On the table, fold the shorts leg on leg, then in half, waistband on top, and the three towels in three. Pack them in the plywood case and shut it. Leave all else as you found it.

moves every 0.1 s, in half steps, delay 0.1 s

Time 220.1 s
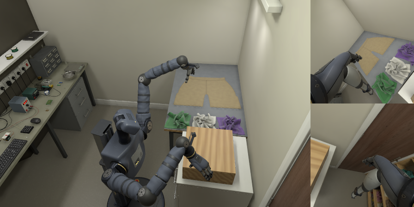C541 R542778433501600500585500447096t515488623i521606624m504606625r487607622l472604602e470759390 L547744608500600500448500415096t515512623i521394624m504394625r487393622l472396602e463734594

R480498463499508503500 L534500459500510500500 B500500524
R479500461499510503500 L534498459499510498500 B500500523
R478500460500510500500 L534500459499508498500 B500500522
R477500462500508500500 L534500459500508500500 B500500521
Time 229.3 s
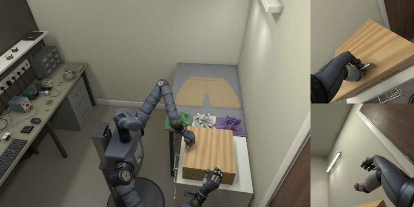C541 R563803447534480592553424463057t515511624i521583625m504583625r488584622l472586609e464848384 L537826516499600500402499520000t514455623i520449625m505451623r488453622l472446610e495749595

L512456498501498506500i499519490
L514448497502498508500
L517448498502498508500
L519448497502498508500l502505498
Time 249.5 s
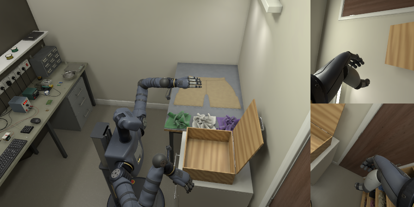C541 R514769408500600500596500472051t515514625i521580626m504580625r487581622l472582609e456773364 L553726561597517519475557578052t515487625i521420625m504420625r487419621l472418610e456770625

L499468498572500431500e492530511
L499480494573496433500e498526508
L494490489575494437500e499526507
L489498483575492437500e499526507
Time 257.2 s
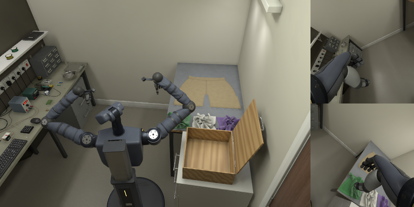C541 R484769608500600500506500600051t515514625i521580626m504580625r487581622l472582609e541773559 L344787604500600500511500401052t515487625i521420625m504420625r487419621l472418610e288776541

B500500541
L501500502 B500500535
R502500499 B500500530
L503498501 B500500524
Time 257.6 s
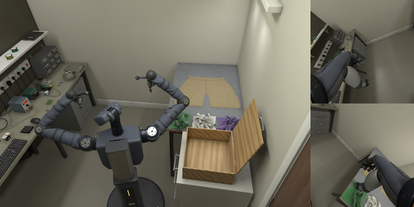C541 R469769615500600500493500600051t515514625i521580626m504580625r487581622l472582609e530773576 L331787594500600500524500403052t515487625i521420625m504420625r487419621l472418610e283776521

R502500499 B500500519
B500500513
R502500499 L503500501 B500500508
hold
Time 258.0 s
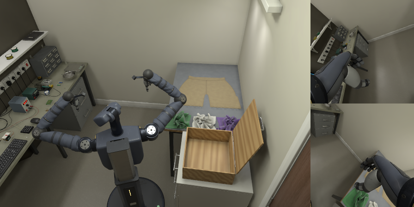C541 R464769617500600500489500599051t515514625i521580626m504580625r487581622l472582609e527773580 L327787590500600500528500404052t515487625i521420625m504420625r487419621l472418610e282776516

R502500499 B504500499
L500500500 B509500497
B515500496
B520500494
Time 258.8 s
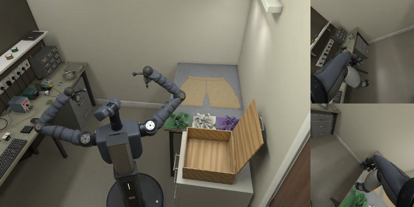C541 R464769629500600501491499600051t515514625i521580626m504580625r487581622l472582609e526773590 L326787605500600500526500403052t515487625i521420625m504420625r487419621l472418610e280776530

B544500489
B548499488
B552499487
B556499487
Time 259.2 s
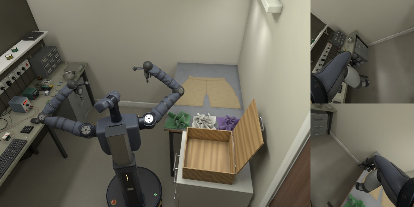C541 R465769649500600500495500600051t515514625i521580626m504580625r487581622l472582609e526773609 L327787631500600500522500403052t515487625i521420625m504420625r487419621l472418610e277776560

B559499488
B562499486
B565499485
B568499484
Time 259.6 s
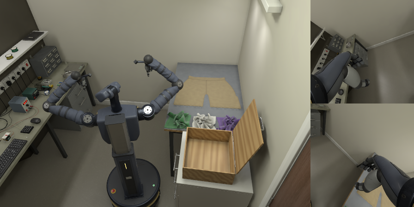C541 R467769670500600500499500600051t515514625i521580626m504580625r487581622l472582609e526773625 L327787657500600500519500402052t515487625i521420625m504420625r487419621l472418610e276776584

B570499484
B572499484
B573499483
B574499482
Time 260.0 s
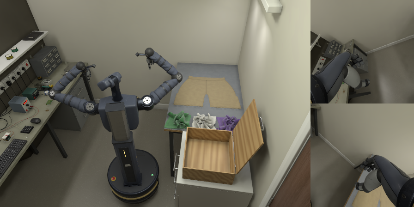C541 R470769698500600500503500600051t515514625i521580626m504580625r487581622l472582609e526773650 L330787692500600500514500401052t515487625i521420625m504420625r487419621l472418610e275776621

B574499482
B575499482
B575499482
B574499482
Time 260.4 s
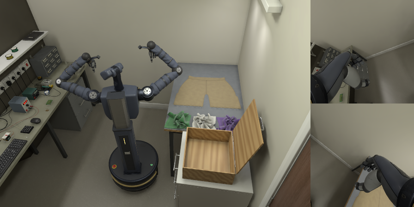C541 R475769727500600500509500600051t515514625i521580626m504580625r487581622l472582609e529773676 L335787728500600500508500400052t515487625i521420625m504420625r487419621l472418610e276776660

B573499483
B572499483
B571499483
B569499483
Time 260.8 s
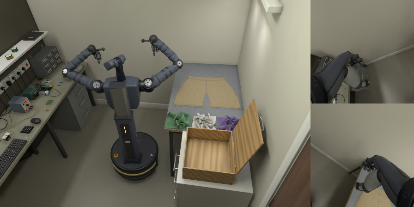C541 R482769758500600500515500599051t515514625i521580626m504580625r487581622l472582609e534773707 L343787768500600500503500400052t515487625i521420625m504420625r487419621l472418610e281776708

B566499484
B563499485
B560499486
B557499487
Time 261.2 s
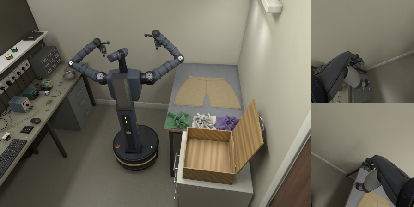C541 R490769783500600500519500598051t515514625i521580626m504580625r487581622l472582609e538773729 L351787799500600500498500400052t515487625i521420625m504420625r487419621l472418610e286776742

B554499488
B550499489
B545499490
B541499491
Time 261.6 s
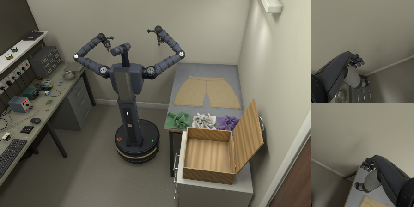C541 R495769800500600500523500597051t515514625i521580626m504580625r487581622l472582609e542773742 L357787820500600500495500400052t515487625i521420625m504420625r487419621l472418610e289776762

B537499493
B532500494
B526500495
B521500495
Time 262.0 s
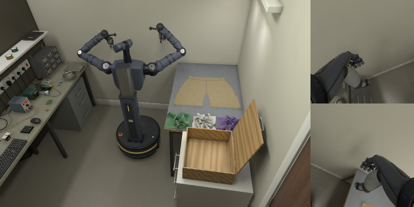C541 R500769814500600500525500597051t515514625i521580626m504580625r487581622l472582609e546773757 L362787838500600500492500400052t515487625i521420625m504420625r487419621l472418610e294776784

B517500495
B512500497
hold
B501500498
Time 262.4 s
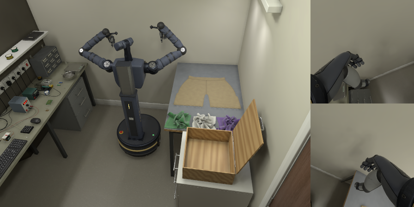C541 R502769819500600500526500597051t515514625i521580626m504580625r487581622l472582609e547773761 L364787844500600500491500400052t515487625i521420625m504420625r487419621l472418610e296776791

B500500493
B500500486
B500500478
L504500503 B500500472
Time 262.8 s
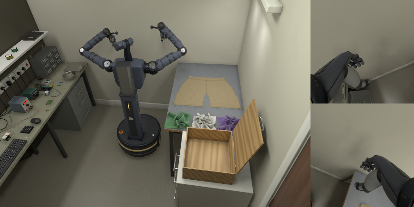C541 R505769815500600500529500596051t515514625i521580626m504580625r487581622l472582609e548773757 L368787845500600500488500401052t515487625i521420625m504420625r487419621l472418610e298776795

R502500499 B500500466
R501498497500502500500 L502500499500502500500 B500500460
B500500453
R502500499 B500500447
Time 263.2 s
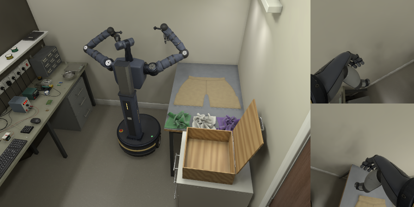C541 R514769805500600500539500592051t515514625i521580626m504580625r487581622l472582609e551773746 L381787849500600500477500403052t515487625i521420625m504420625r487419621l472418610e305776804

B500500442
B500500438
R501500497 B500500433
B500500429
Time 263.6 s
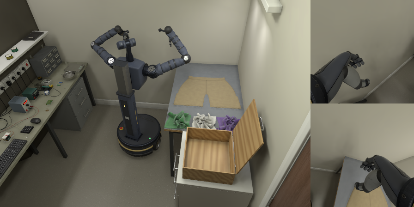C541 R528769787500600500555500583051t515514625i521580626m504580625r487581622l472582609e553773722 L405787853500600500460500408052t515487625i521420625m504420625r487419621l472418610e320776822

B500500425
L502498499 B500500422
B500500420
B500500418
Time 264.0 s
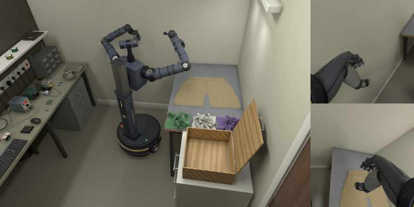C541 R541769756500600500575500566051t515514625i521580626m504580625r487581622l472582609e547773684 L439787852500600500438500422052t515487625i521420625m504420625r487419621l472418610e353776845

B500500416
B500500415
B500500415
B500500415
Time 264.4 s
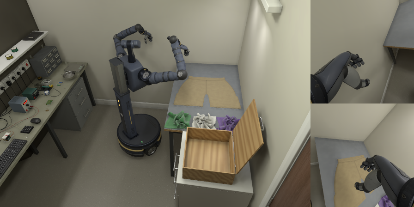C541 R545769727500600500588500548051t515514625i521580626m504580625r487581622l472582609e538773659 L467787844500600500422500437052t515487625i521420625m504420625r487419621l472418610e377776855

B500500416
B500500417
B500500419
B500500422
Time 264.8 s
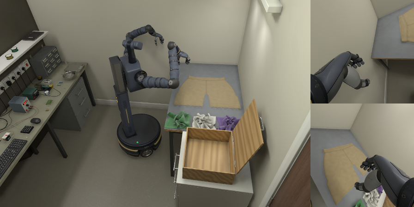C541 R541769691500600500598500522051t515514625i521580626m504580625r487581622l472582609e512773625 L499787824500600500408500462052t515487625i521420625m504420625r487419621l472418610e420776861

B500499426
B500499430
B500499434
B500499439
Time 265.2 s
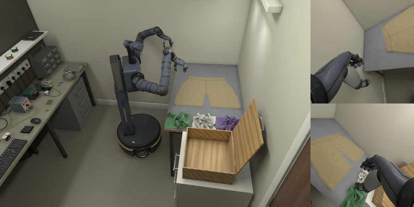C541 R532769665500600500600500501051t515514625i521580626m504580625r487581622l472582609e489773607 L519787804500600500402500482052t515487625i521420625m504420625r487419621l472418610e450776856

B500499444
B499499449
B499499454
L498500501 B500499461
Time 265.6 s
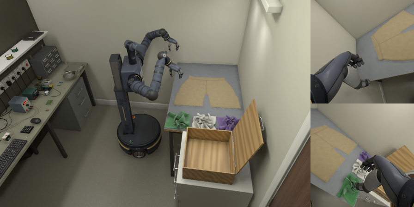C541 R523769649500600500599500486051t515514625i521580626m504580625r487581622l472582609e475773598 L530787789500600500400500496052t515487625i521420625m504420625r487419621l472418610e466776851

R501500502 B500499468
L499502503 B500499475
B500499481
R499498503 B500499488
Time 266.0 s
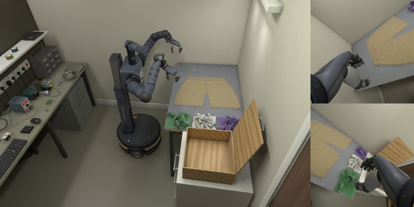C541 R515769639500600500597500477051t515514625i521580626m504580625r487581622l472582609e460773593 L535787778500600500400500506052t515487625i521420625m504420625r487419621l472418610e481776845

L499498503 B500499495
hold
R501500502 L501500502
hold
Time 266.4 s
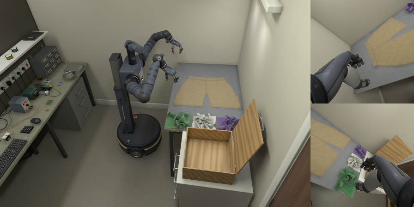C541 R515769639500600500597500476051t515514625i521580626m504580625r487581622l472582609e459773592 L536787777500600500400500507052t515487625i521420625m504420625r487419621l472418610e482776844

hold
hold
R504516511t500501500i500499500r500495500l500495500e495498498 L511508499t500498500i500501500r500505500l500505500 B500500500
R508536527t500511498i500494499m500497499e492496498 L524520498500502500500t501488499i499506500m500503500
R514556542t500504500i500496500m500496500r500497500e490492499 L536534499500504500500t500496500i500503500r500502500l500501500
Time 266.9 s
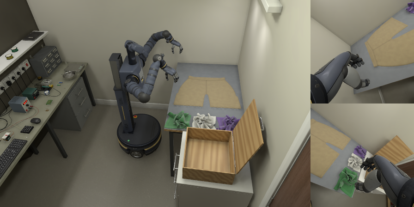C541 R515770640500600500597500476051t515514625i521580626m504580625r487580622l472581609e459773592 L537787777500600500400500507051t515486624i521421625m504420625r487421621l472419610e482776844

R520572553500498500500t500509499i500495500m500497500r500498500e491488500 L545544498500504500500t500490499i500505500m500503500r500501500l500501500
R518580554t502520496i500489498m500493499r500499500e504498503 L547554499500504500500t501479495i500512498m500507499
R517582552t500502500i500498500m500499500 L546556498500504500500t500502500i500501500m500502500
R516584550502498499500t499491501i500504500 L544558497500504500500i500496500
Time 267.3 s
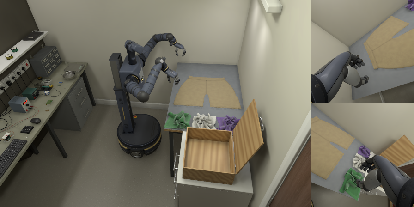C541 R518785650500600499597500477031t516527623i521571625m504575625r487576622l472578609e458772592 L546796777500600500400500510030t516472623i521429625m504425625r487424621l472422610e484779844

R517584548m500502501 L541560496499504498500
R515584544500498500500 L540564499499504498500
R514584542 L538566500
R513584541 L536568499500504500500
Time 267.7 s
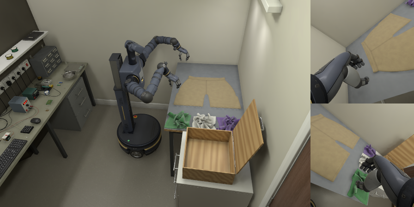C541 R522803660500600500598500478041t515519624i521575625m504575626r487576622l472578609e465776595 L555810776500600500401500513040t515480624i521425625m504425625r487424621l472422610e486784844

R512586539502498499500 L533570498
R510588535e530528513 L531572499500504500500
R508588532500498500500 L530576497501504497500e511516494
R509588529 L529576498501504497500e511516494
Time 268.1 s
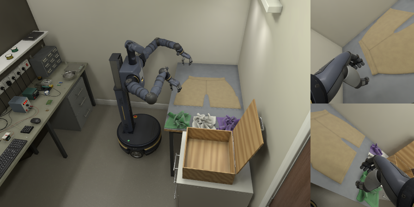C541 R525825670500600500598500479042t515519624i521575625m504575626r487576622l472578609e475784599 L563827776499600500401499516041t515481624i521425625m504425625r487424621l472422610e489789842

R508588527 L527576499500504500500e511516494
R507590526 L525578500500504500500
R506590524500498500500 L523580501
R507592521 L521588500
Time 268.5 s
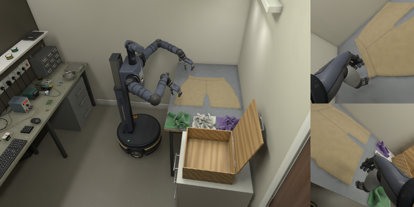C541 R526844676500600500598500480042t514518624i521575625m504575626r487576622l472578609e481793603 L569844776500600501402500519041t515481624i521425625m504425625r487424621l472422610e492794841

R505590518 L518590499
R502574512 L513576500
R502554508 L509554500
R499528503 L503528501
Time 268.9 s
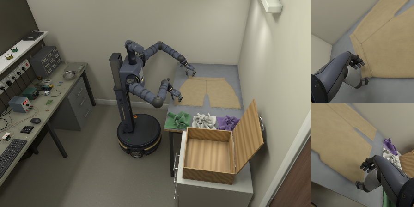C541 R527862679500600500598500481042t514518624i521575625m504575626r487576622l472578609e484802606 L573862776500600501402500519041t515481624i521425625m504425625r487424621l472422610e495799839

R498508501
hold
L500498500
hold
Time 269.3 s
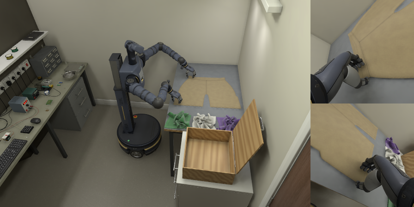C541 R527864680500600500598500481042t514518624i521575625m504575626r487576622l472578609e484803606 L573864776500600500402500519041t515481624i521425625m504425625r487424621l472422610e495800839

hold
hold
L500498500
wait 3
R497506499 L497506499
R497512499 L495512498
R496516497 L494516497
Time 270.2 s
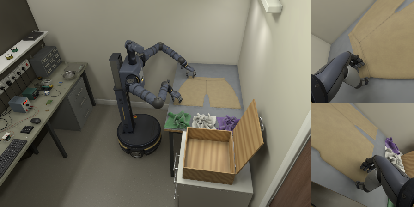C541 R527865679500600500598500481042t514518624i521575625m504575626r487576622l472578609e484804606 L573865776500600500402500519041t515481624i521425625m504425625r487424621l472422610e495800839

R495514498 L495514498
R496510500
R497508499
Ri500499501m500499500 L497508499499502503500
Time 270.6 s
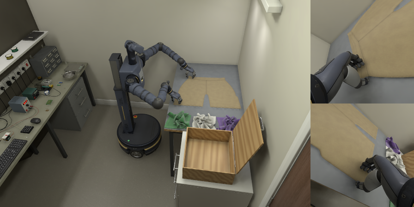C541 R527866679501600500598499481042t514518624i521576625m504576625r487576622l472578609e484805606 L572866776501600500402501519042t515481624i521424625m504424625r487424621l472422610e495800839

Rm500499500 Lm500501500
Rm500499500 Li500501500
Rt500504500i500495500m500496500r500496500l500495500 Lt500496500i500504500m500504500r500504500l500503500
R497506499i500494499m500495500r500495500l500494500 L497506499m500505500
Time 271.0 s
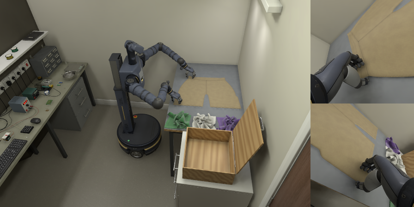C541 R527866679501600500598499481042t515518624i521575626m504576625r487575622l472577609e484805606 L572866776501600500402501520042t515481624i521424625m504424625r487424621l472423610e494800839

R497504499t500504500i500493499r500495500l500494500 L497504499t500496500i500504500r500505500l500504500
Rt500503500m500495500r500495500l500494500 Lt500496500i500505500m500505500r500505500l500504500
Rt500503500i500495500m500495500r500495500l500495500 Lm500505500l500504500
Rt500503500i500496500m500495500r500495500l500495500 Lt500497500i500505500m500505500r500504500l500505500
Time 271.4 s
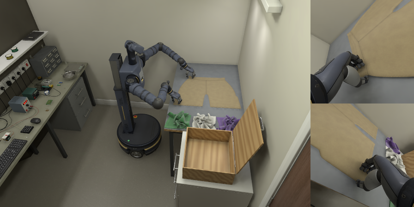C541 R527866679501600500598499481032t515523624i521570625m504571625r487569622l472569609e484804606 L572866775501600500402501520033t516476624i521428625m504428625r487431621l472428610e494800839

Rt500503500i500495500m500495500r500495500l500495500 Lt499496500i500505500m500505500r500504500l500505500
Rt500504500i500495500m500495500r500495500l500495500 Li500505500m500506500r500504500l500505500
Rt500504500i500494500m500495500r500495500l500496500 Lt500496500i500506500m500506500r500504500l500506500
Rt500504500i500494500m500495500r500495500l500496500 Lt500496500i500506500m500502499r500504500l500506500
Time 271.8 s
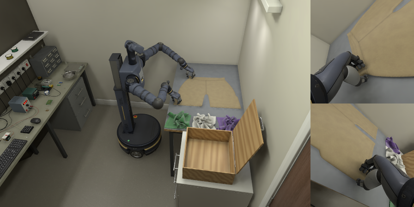C541 R527866679501600500598499480023t515528624i521567626m504565626r487561622l473562609e484804606 L572866775501600500402501520025t515472624i521433626m503431626r487436621l472435610e495800839

Rt500504500i500493499m500495500r500495500l500496500 Lt500496500i500506500r500504500l500506500
Rt500504500i500496499m500494500r500495500l500496500 Lt500496500i500507499r500504500l500506500
Rt500504500m500494500r500495500l500496500 Lt500496500i500508499r500505500l500506500
Rt500504500m500494499r500494500l500496500 Lt500496500i500503499r500505500l500506500
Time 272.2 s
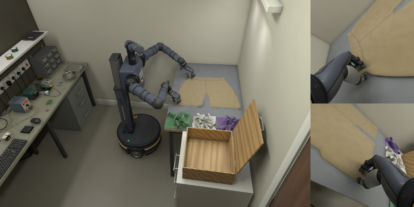C541 R527866679501600500598499480014t515532624i521563626m504560626r487555622l472557609e484804606 L572866775501600500402501520018t515468624i521438626m504432625r487442621l472443610e494800839

Rt500504500m500494499r500494500l500496500 Lt500495500r500505500l500506500
R496506500501500502500t500505500m500494500r500494500l500496500 Lt499495500r500505500l500506499
Rt500505500m500495500l500495500 Lt499495500r500505500
Rt500505500m500499499l500496500 Lt499494500r500505500
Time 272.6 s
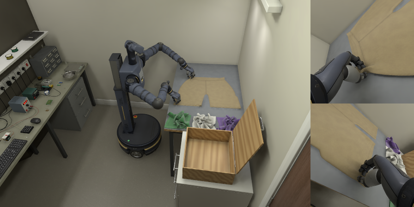C541 R527866679501600500598499481007t515536625i521562625m504555626r487549622l472552609e484804606 L572866775500600500402500520013t515463625i521437626m504432625r487448622l472450609e494800839

Rt500506500m500500499l500497500 Lt500494499r500505500l500501500
R497506499t500507499 Lt500493499
Rt500508499 Lt500493499
Rt500508499
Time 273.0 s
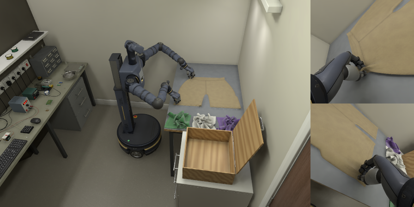C541 R527866679501600500598500481005t515539625i521562625m504556626r487549623l472549609e484804606 L572866775500600500402500520009t516458625i521437626m504432625r487452622l472451609e494800839

Rt501508497i500497499m500498499r501504499l500505500 Lt499495499
Rt503522491i499489497m500493497l500506500 Lt500495498i500505499m500501500r500488500l500488500
R499502498t505534482i499483494m501489495 L498502501t502481491i499513496m501505498
R499496498t506536478i499481492m501488494 L498498501t504469482i499520492m501509497
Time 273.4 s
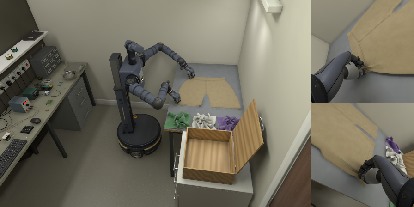C541 R527866679500600500598500481000t515545624i521559625m504556625r488553622l473554609e484804606 L572866775500600500402500520002t516453624i521438626m504434625r487444622l472442609e494800839

R500490500 L501490502t504467479i499522491m501509497r500497500
R502482499t505534479 L503484501
R502478499 L503482501
R502476499 L503482501
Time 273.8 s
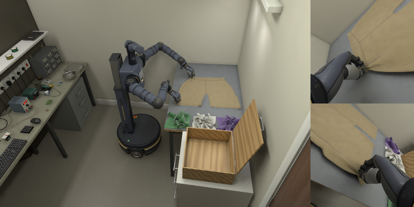C541 R527862679500600500598500480000t515547623i522559625m505556625r488553622l472555609e484803606 L572863775500600500402500520000t516451622i521437626m505438623r487441622l472439609e494799839

R504476498i498482492 L504482500t504470481
R505476497 L504484500
R508478498 L506486499
R508478498 L506486499
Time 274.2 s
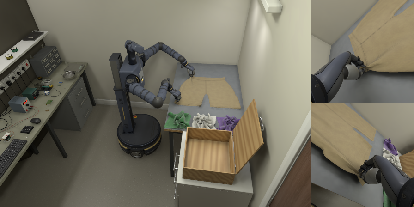C541 R528858679500600500598500481000t515547623i522559625m505556625r488553622l472555609e484800605 L573860775500600500402500520000t516451622i521437626m505438623r487441622l472439609e495799839

R506482499 L506488499
R505486497t506533480 L504492500
R504490498 L502496499
hold
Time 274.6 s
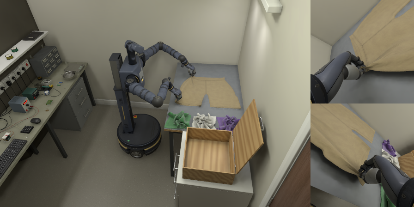C541 R530854679500600500598500481000t515547623i522559625m505556625r488553622l472555609e483798605 L574858775500600500402500520000t516451622i521437626m505438623r487441622l472439609e495798838

hold
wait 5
R504488500 L503496501
R511476499 L509490500
R520462496 L515480499
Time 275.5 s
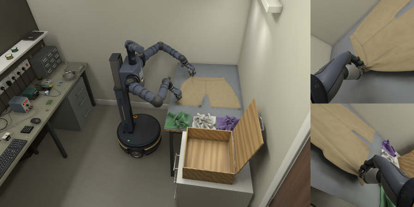C541 R530853679500600500598500481000t515547623i522559625m505556625r488553622l472555609e484798605 L574858775500600500402500520000t516451622i521437626m505438623r487441622l472439609e495798838

R525452496 L519476497
R528446494 L520472496
R528446494 L520472496
R529448495 L520472498
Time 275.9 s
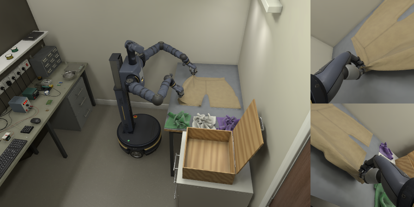C541 R536842677500600500598500480000t515547623i522559625m505556625r488553622l472555609e484791606 L579852774500600500402500520000t516451622i521437626m505438623r487441622l472439609e498796836

R531448494 L520472498e509486491
R533448494 L519470497e509484491
R533450494 L519470497e511484487
R533452494e507478512 L519472497
